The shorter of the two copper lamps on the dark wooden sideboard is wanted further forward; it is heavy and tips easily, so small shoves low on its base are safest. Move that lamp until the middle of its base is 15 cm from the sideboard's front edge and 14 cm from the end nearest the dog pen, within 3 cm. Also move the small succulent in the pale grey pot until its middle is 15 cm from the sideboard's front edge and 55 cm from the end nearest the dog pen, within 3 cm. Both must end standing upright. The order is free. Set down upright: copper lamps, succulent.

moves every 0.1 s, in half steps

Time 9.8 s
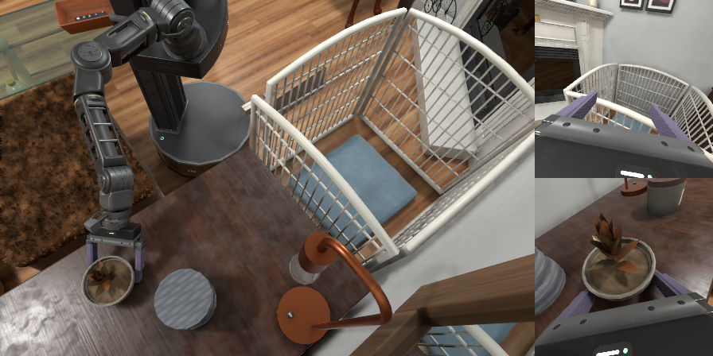C564 R416730286491566425401500512110e396669416 L570679563579533449444506417110e450606610

R507494537
R512488552498500499500
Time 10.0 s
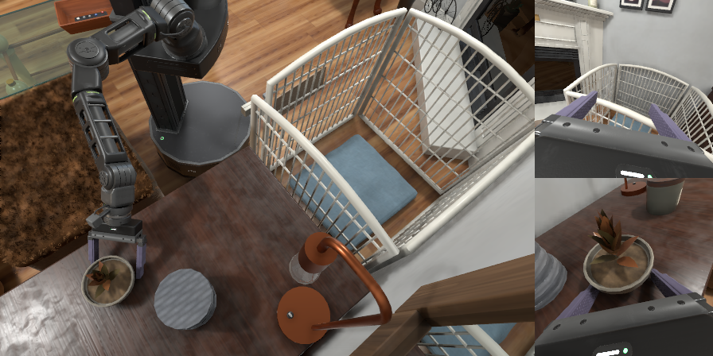C564 R416730289491566425401500512110e393667419 L570679563579533449444506417110e450606610

R521482557496498499500
R537460549490494498500
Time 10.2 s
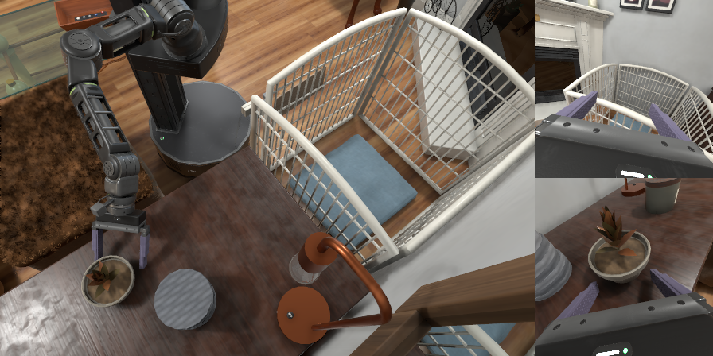C564 R418728296492565424401500511110e389664422 L570679563579533449444506417110e450606610

R554438538484490498500
R564424534480488496500
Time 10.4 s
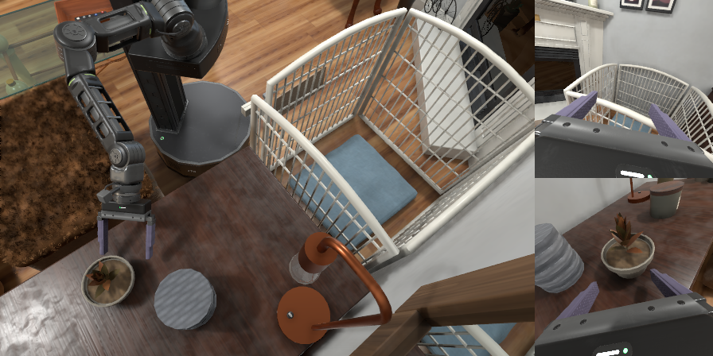C564 R424721301495560420400502508110e386660426 L570679563579533449444506417110e449606610

R568418531480486496500
R569416531479486498500
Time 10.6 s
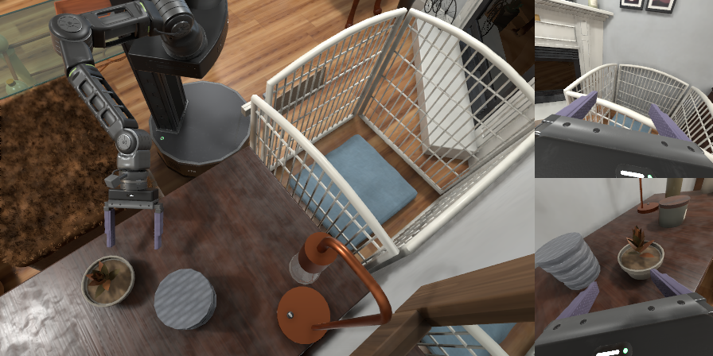C564 R431713304500553415400504503110e384658429 L570679563579533449444506417110e450606610

R569414531477486498500
R570414529478486496500
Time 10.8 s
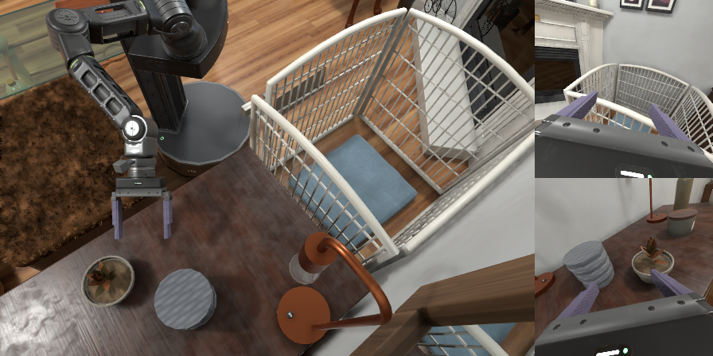C564 R439703308505546411400504497110e382656432 L570679563579533449444506417110e450606610

R571416528478486496500
R575416523478486496500
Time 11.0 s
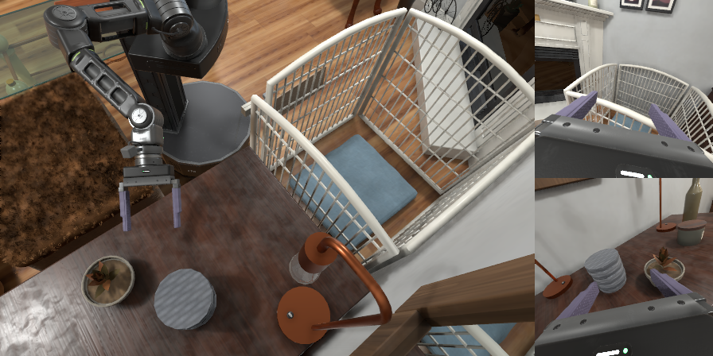C564 R447694311510539408401505491110e382655433 L570679563579533449444506417110e450606610

R575418516478488496480
R580420510479488498500
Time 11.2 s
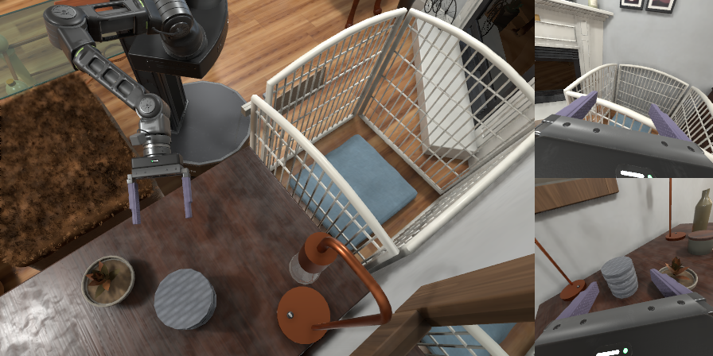C564 R455685313515531406401506486110e382655432 L570679563579533449444506417110e449606610

R583422502479488498500
R586424495480488496500
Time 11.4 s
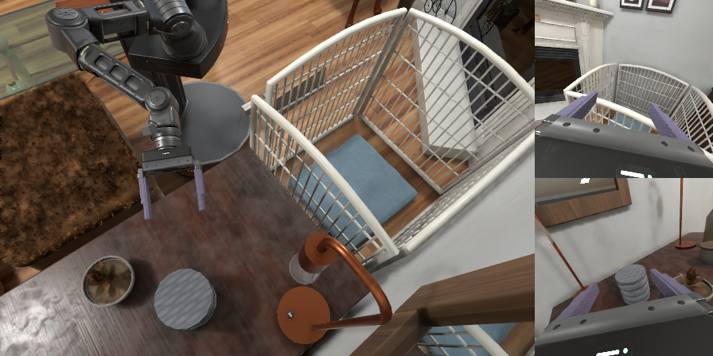C564 R464676313519524405402505481106e385655430 L570679563579533449444506417110e449606610

R585428486482488497500
R586432478482490497500
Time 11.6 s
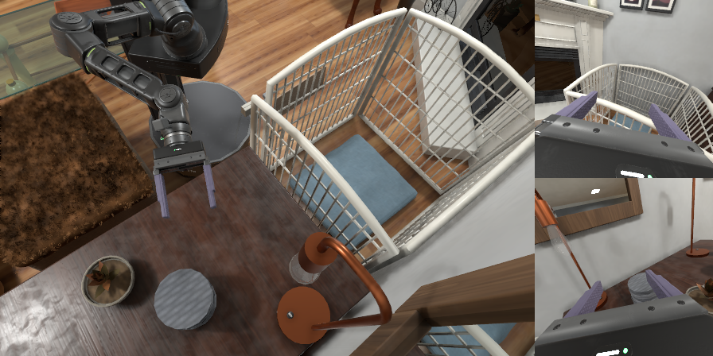C564 R471670312523518404403505478092e389655425 L570679563579533449444506417110e450606610

R587438474484490498500
R588442468484490498500
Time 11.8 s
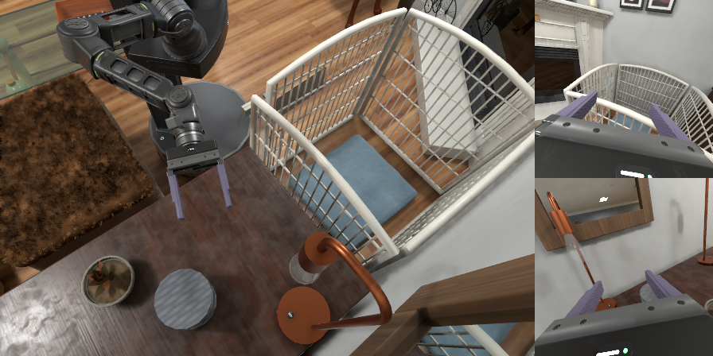C564 R484662308527511404404504473090e395655420 L570679563579533449444506417110e449606610

R585442462486492497500
R586444460486492497500
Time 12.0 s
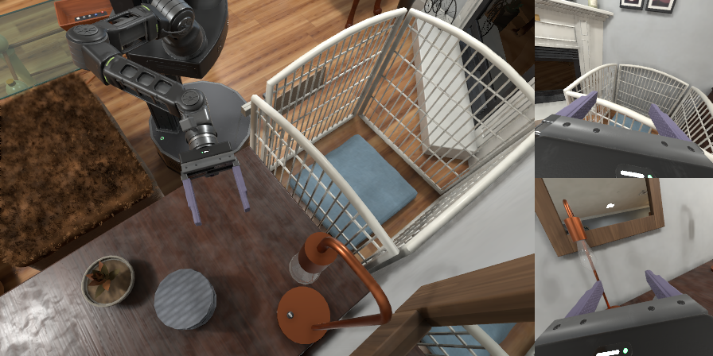C564 R491657305530507405405504470090e402655415 L570679563579533449444506417110e449606610

R587444463486492499500
R585446462486492499500
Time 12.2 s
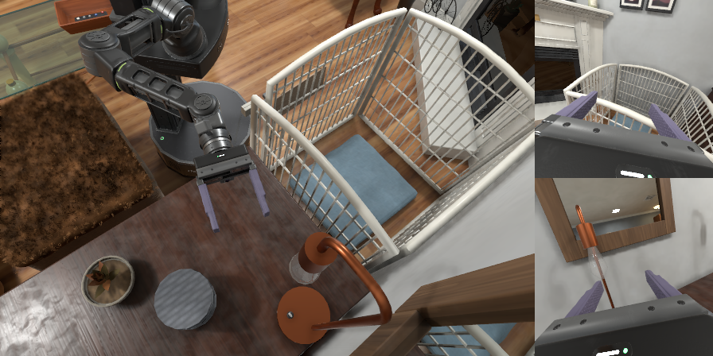C564 R503649299533500406406503467090e411656411 L570679563579533449444506417110e449606610

R583446464486492499500
R575452467488492498500
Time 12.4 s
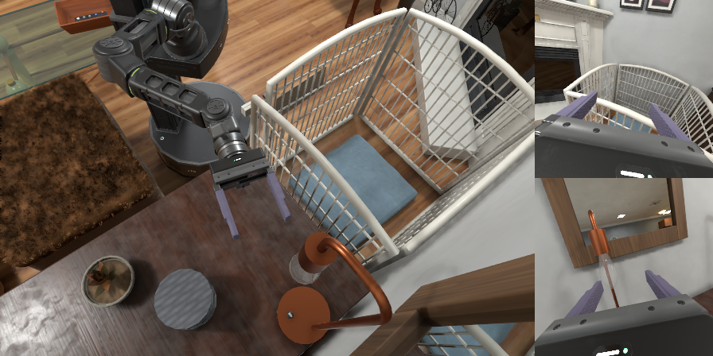C564 R512643295536495407407501464090e420657407 L570679563579533449444506417110e449606610

R565458471488492498500
R547470479492494499500
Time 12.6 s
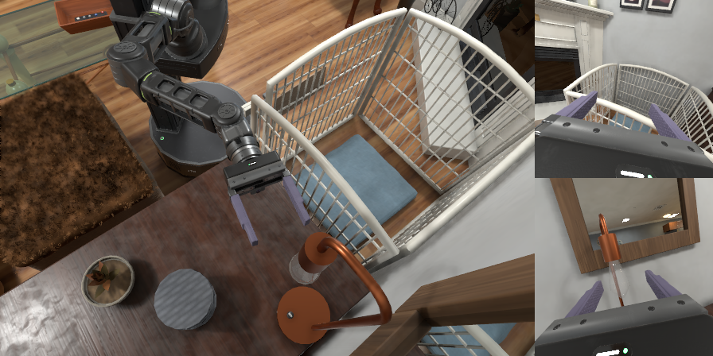C564 R520639291539491408408501461090e428658405 L570679563579534449444506417110e449606610

R530480488494496500500
R515488495
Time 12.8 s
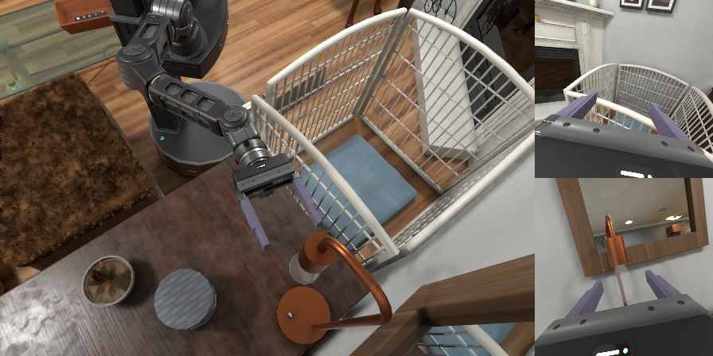C564 R524637290540489409409500459090e432659405 L570679563579534449444506417110e449606610

hold
hold
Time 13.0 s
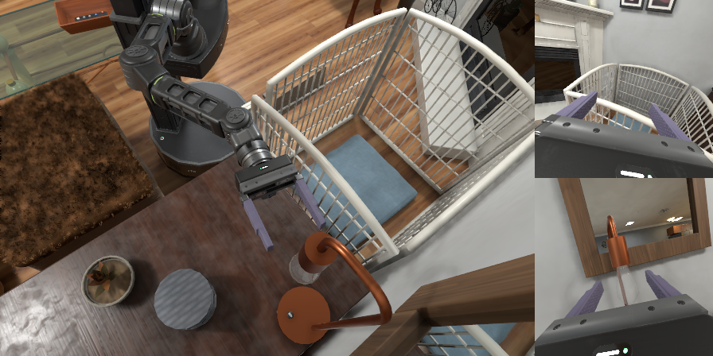C564 R525636289541489409409500459090e433659405 L570679563579534449444506417110e450606610

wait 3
R497496503
hold
hold
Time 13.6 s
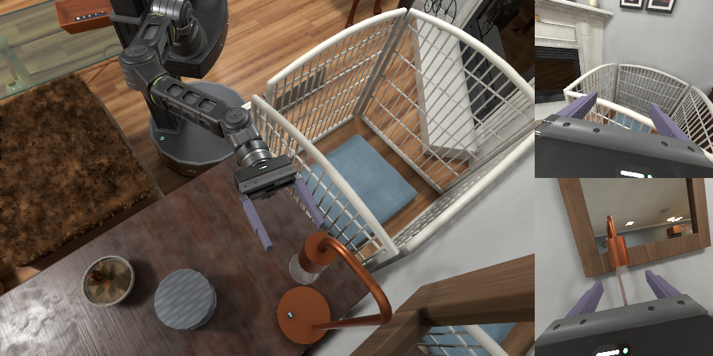C564 R524636289541489409409500459090e433659405 L570679563579534449444506417110e450606610

R499496504
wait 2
R499492504 L499494504
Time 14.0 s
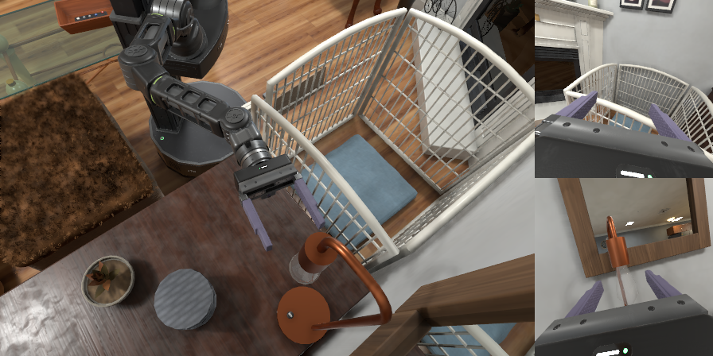C564 R524636289541489409409500459090e433659405 L570679563579534449444506417110e450606610

R499478504e500482500 L499480504e500482500
R499462504e500464500 L499464502e503462499
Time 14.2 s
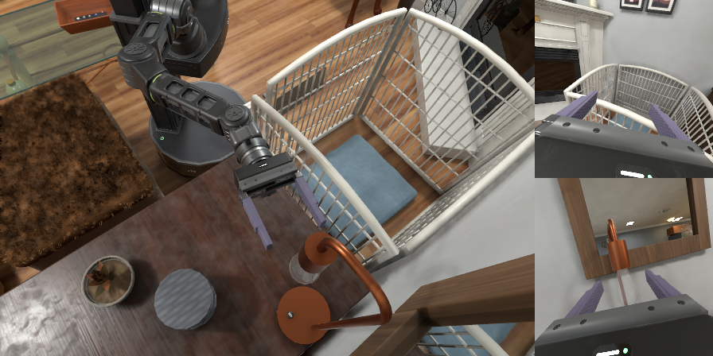C564 R524633289541488409409500459090e433657405 L570676563579533449444506417110e449605610

R499454504e500456500 L499458502e503456499
R497458501e500460500 L499460504e500460500
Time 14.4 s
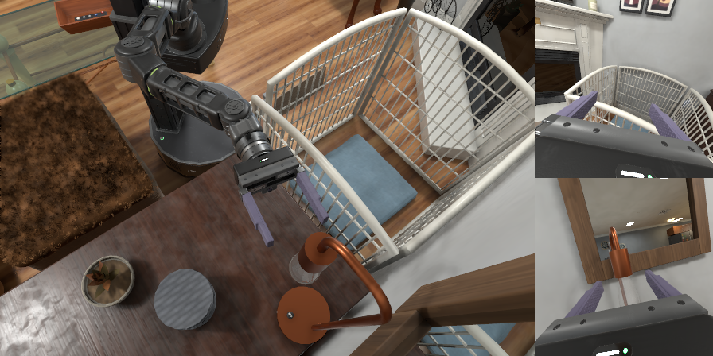C564 R524628289541488409409500459090e433652405 L570672563579534449444506417110e449600610

R497464501e500464500 L499466504e502462501
R499478504 L499480502e503476499
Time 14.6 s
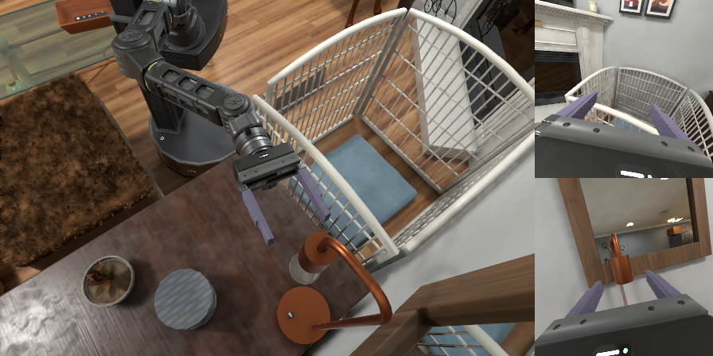C564 R524625289541489409409500459090e433648405 L570669563579534449444506417110e449596610

hold
hold
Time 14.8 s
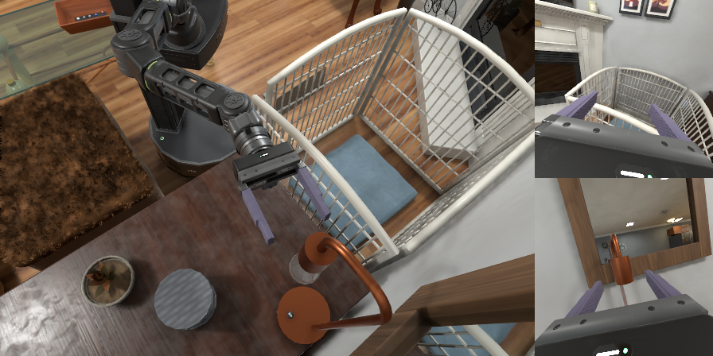C564 R524625289541489409409500459090e433647405 L571668563579534449444506417110e450595610

hold
hold
R506494490500500500485
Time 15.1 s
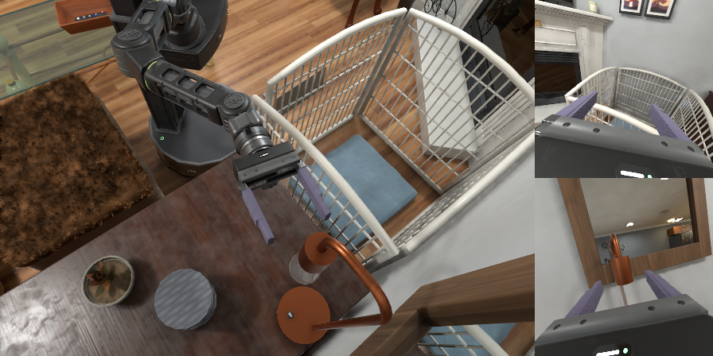C564 R524625289541489409409500459090e433647405 L571668563579534449444506417110e450595610

R512492475
R517492468
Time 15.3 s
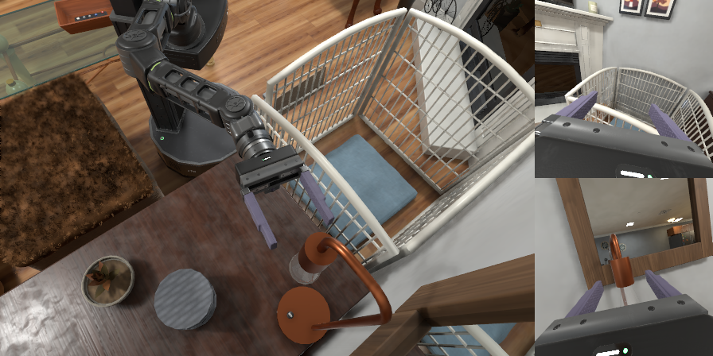C564 R526624286541489409409500459090e437647404 L571668563579534449444506417110e450595610

R516492465499500497500
R516492463
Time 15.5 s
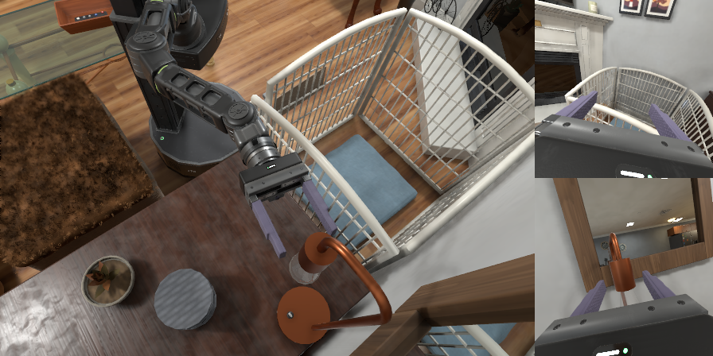C564 R528624282541488409409500459075e443648404 L571668563579534449444506417110e450595610

R517492466
R516492470
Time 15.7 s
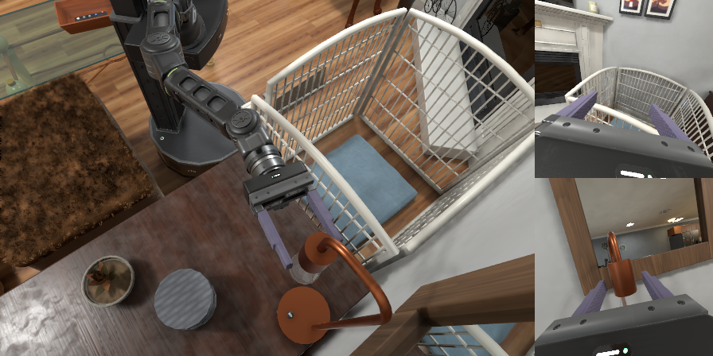C564 R530623278541488409409501459075e451649405 L571668563579534449444506417110e450595610

R511492476
R506492490
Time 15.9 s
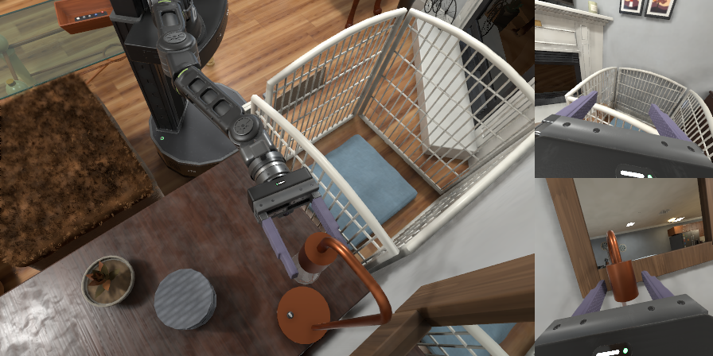C564 R531623275541488409409501459075e460649407 L571668563579534449444506417110e450595610

hold
hold
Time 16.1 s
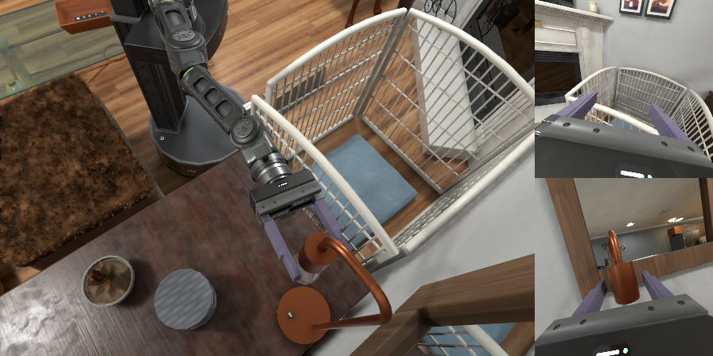C564 R532622274541488409409500459075e463648408 L571668563579534449444506417110e450595610

R495496502498502499460
R497496503498500499460
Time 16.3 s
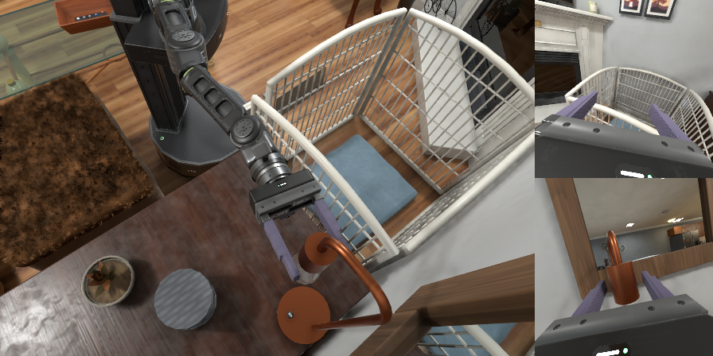C564 R532622274540487409409500460075e463649408 L571668563579534449444506417110e450595610

R499496502500500500460
hold
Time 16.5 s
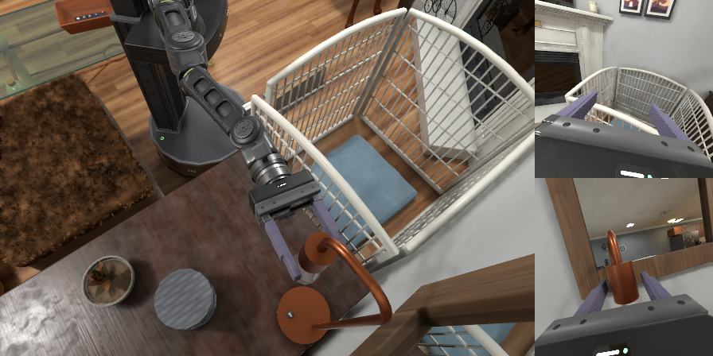C564 R532623274540487409409500459071e464649408 L571668563579534449444506417110e450595610

R499496504500500500460
R497496503500500500460
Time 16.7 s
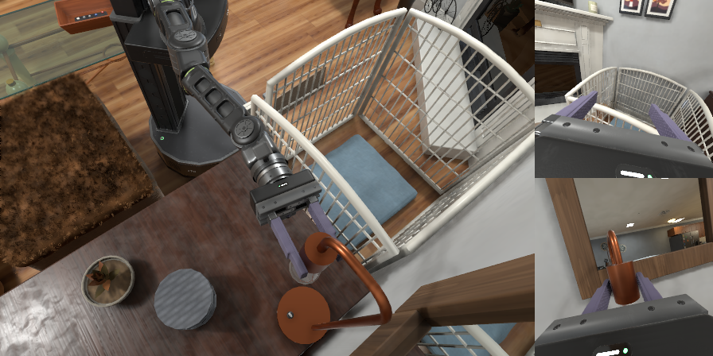C564 R532622274540488409409500459048e464649408 L571668563579534449444506417110e450595610

R499496504500500500460
R499496504500500500490
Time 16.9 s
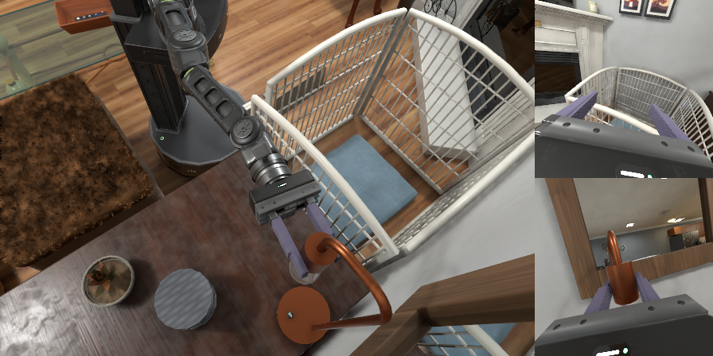C564 R532623274540488409409500459047e464649408 L571668563579534449444506417110e450595610

R499496504500500500490
R499496504500500500490
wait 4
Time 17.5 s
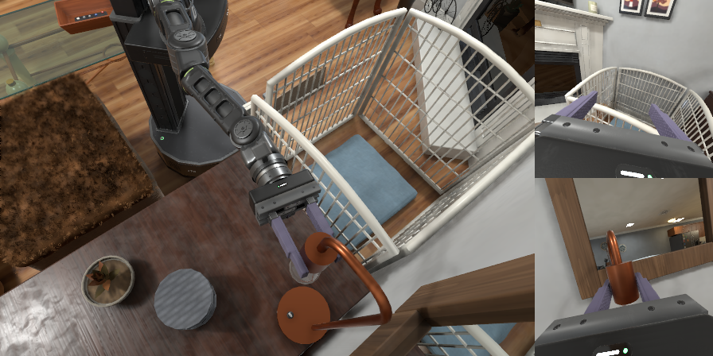C564 R532623274540488409409500459047e464649408 L571668563579534449444506417110e450595610

R496494509
R495492513504500501500
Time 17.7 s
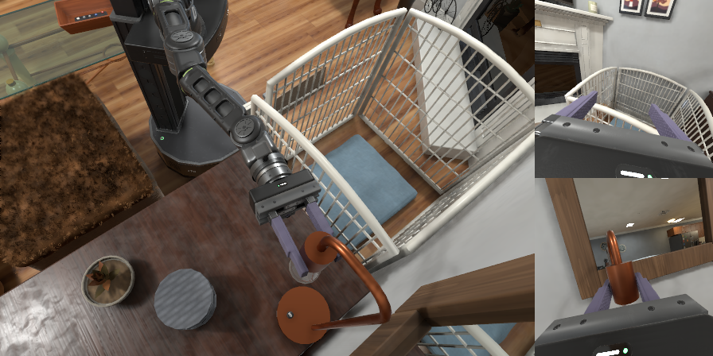C564 R531623274540488409408500460047e462649408 L571668563579534449444506417110e450595610

R496488516505500504500
R495486518503500503500
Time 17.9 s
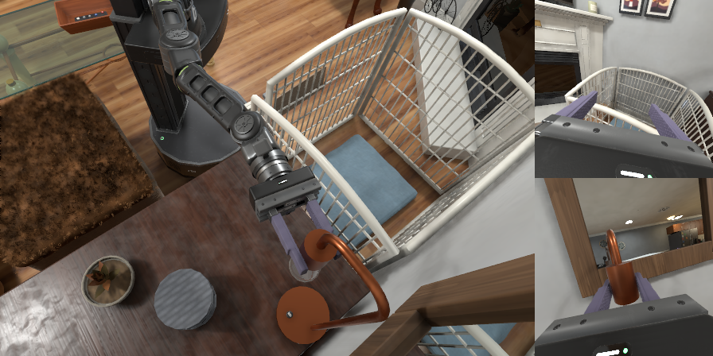C564 R532623275540491409408500460048e459647407 L571668563579534449444506417110e450595610

R495482519503498503500
R493480519503498503500
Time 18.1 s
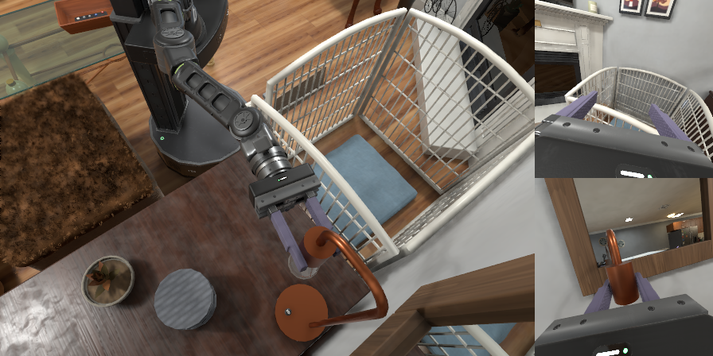C564 R531622276540494409409500459047e456646407 L571668563579534449444506417110e449595610

R492478521
R489480522497500501500
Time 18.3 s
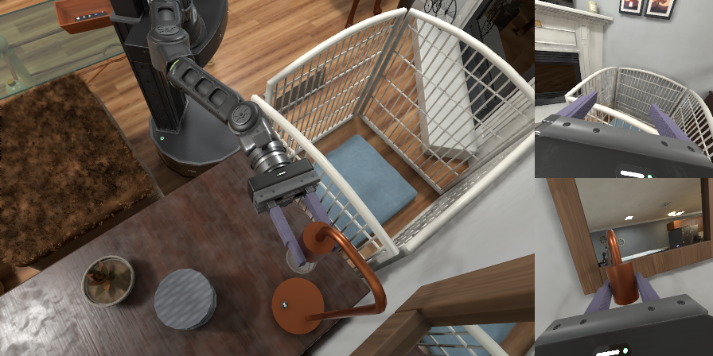C564 R531622278541495409409499459047e453644407 L571668563579534449444506417110e449595610

R487478523498500499500
R485480528
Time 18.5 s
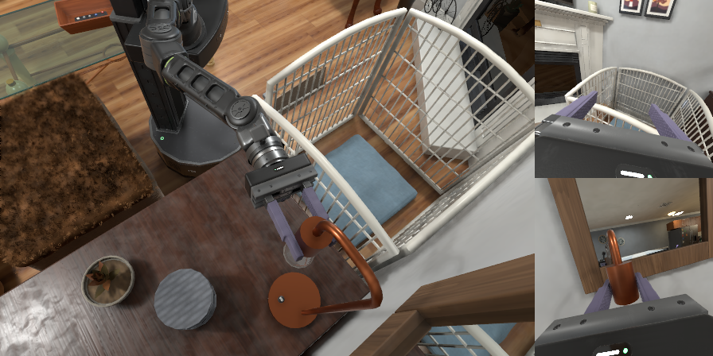C564 R529621280540495409408499460047e449642406 L571668563579534449444506417110e449595610

R483484534
R482488536
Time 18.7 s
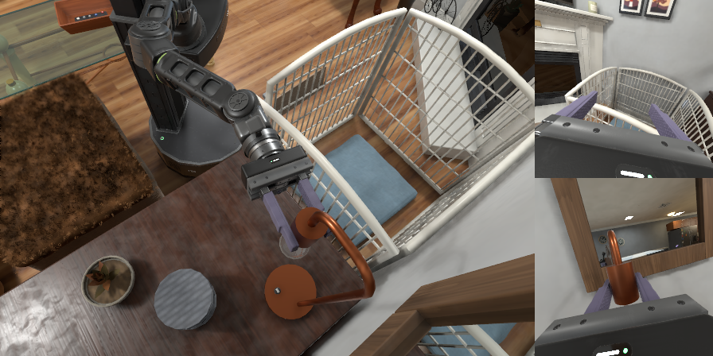C564 R528621283540495409408499460047e444641406 L571668563579534449444506417110e449595610

R479488537
R479488537e455488506
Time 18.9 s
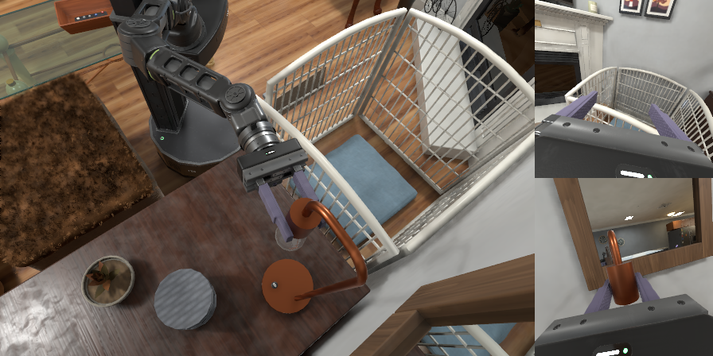C564 R526621288541495409409499459047e438640407 L571668563579534449444506417110e449595610

R479488537e458488507
R480488535e463490507
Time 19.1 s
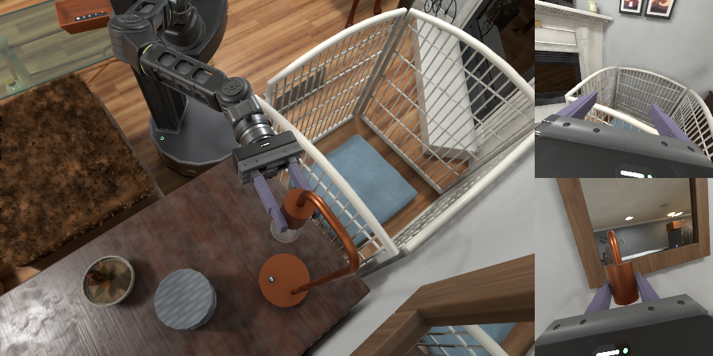C564 R524621291541495409409499459047e433638407 L571668563579534449444506417110e450595610

R480490535e465492508
R480490535e464494510
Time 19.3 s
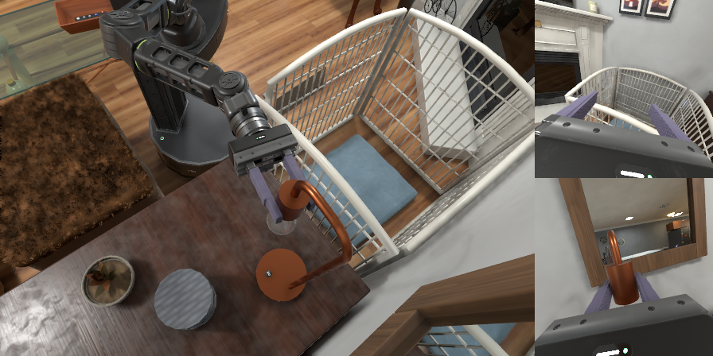C564 R522621295541495409409499459047e429637408 L571668563579534449444506417110e450595610

R478490534e467494509
R480488535e468492511
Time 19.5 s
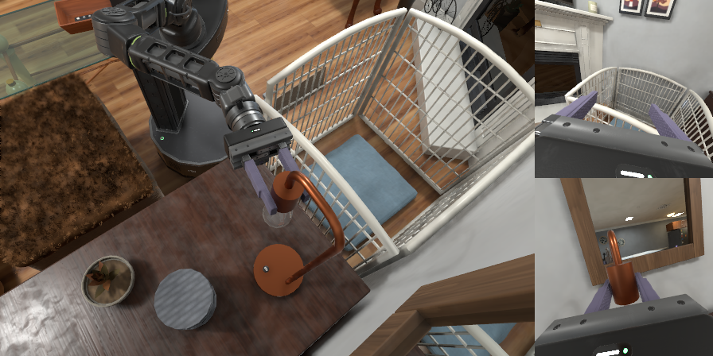C564 R520621299541495409409499459047e424636410 L571668563579534449444506417110e450595610

R480488535e470492512
R480488535e470494512
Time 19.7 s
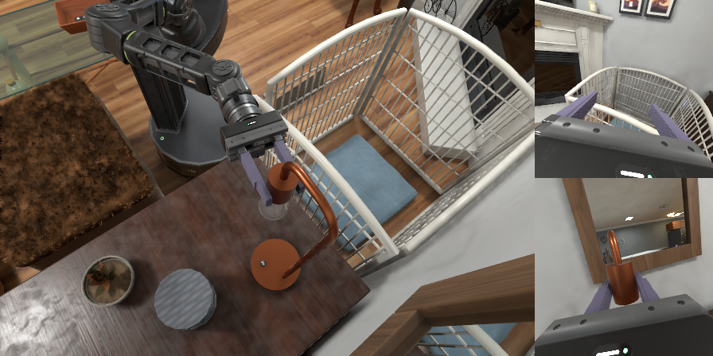C564 R518621302541495409409499459047e421635411 L571668563579534449444506417110e450595610

R478490534e470494512
R478490534
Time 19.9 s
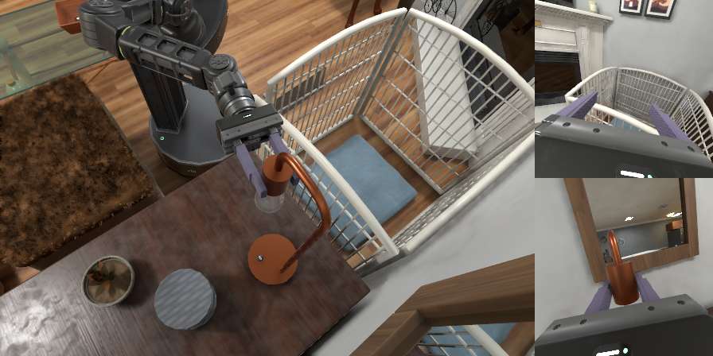C564 R516621306541495409409499459047e417634413 L571668563579534449444506417110e450595610

R480490535
R481488533
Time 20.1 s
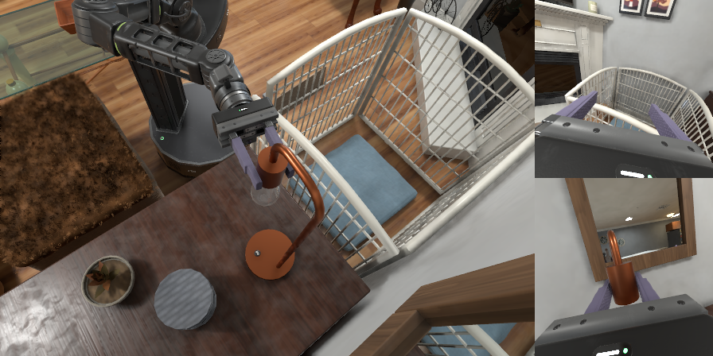C564 R514621310541495409409499459047e414633414 L571668563579534449444506417110e450595610

R483488528
R484490524496500499500
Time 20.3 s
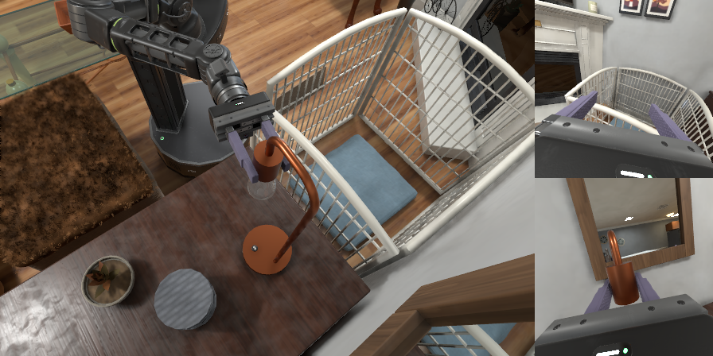C564 R512621312541495409409499459047e411632416 L571668563579534449444506417110e450595610

R486492520495500496500
R487494516495500496500
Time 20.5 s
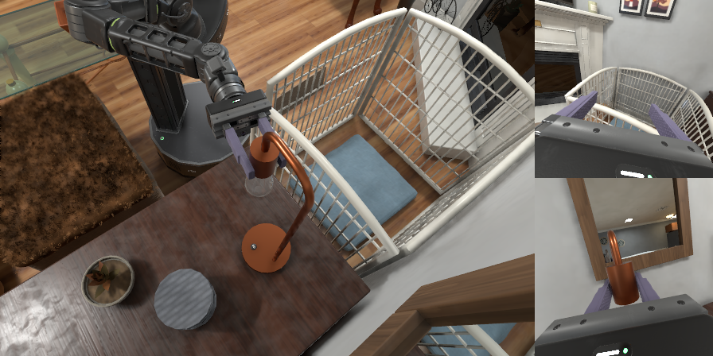C564 R511621314541494409409499459047e409633416 L571668563579534449444506417110e450595610

R489496517495500496500
R487496516495500496500
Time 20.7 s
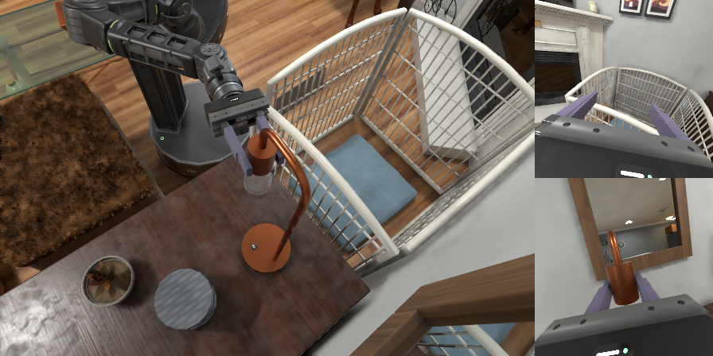C564 R510621316540492409409499460047e408634416 L571668563579534449444506417110e450595610

R487496516495500496500
R489498517495500496500
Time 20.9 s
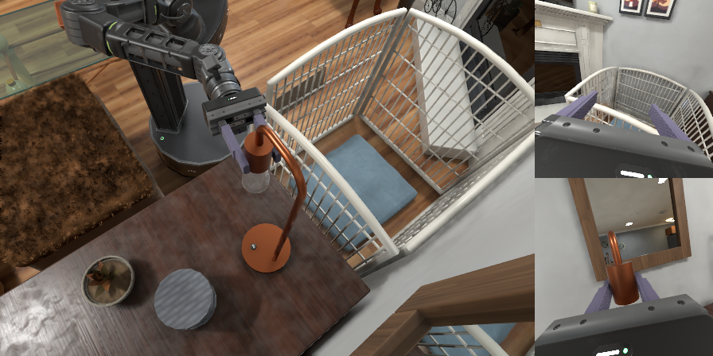C564 R509622317540490409409500460047e406636416 L571668563579534449444506417110e450595610

R490498515
R489496513497500497500
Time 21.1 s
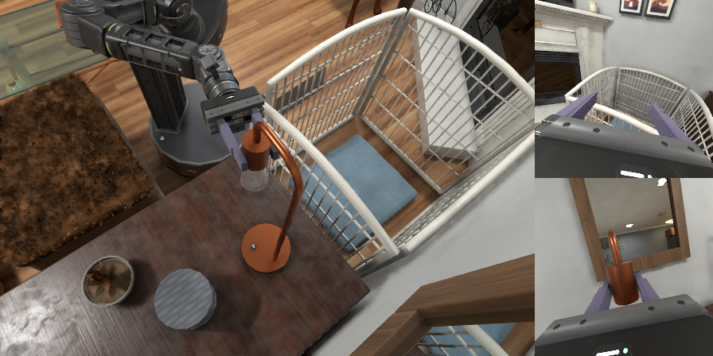C564 R508622318540488409409500460047e405637416 L571668563579534449444506417110e450595610

R492494510
R495494507498500499500
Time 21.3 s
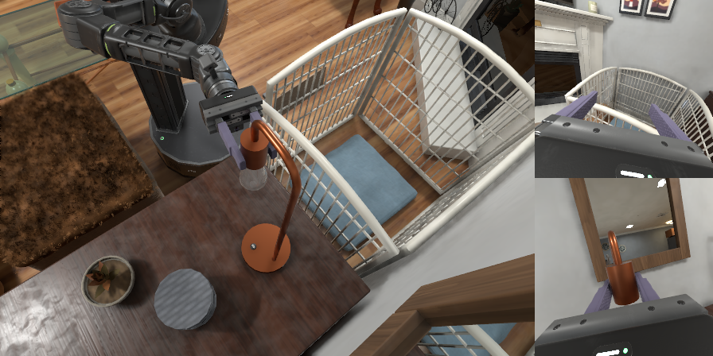C564 R507622319540488409409500459047e404638417 L571668563579534449444506417110e450595610

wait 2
R496498505
R495504509500500500533
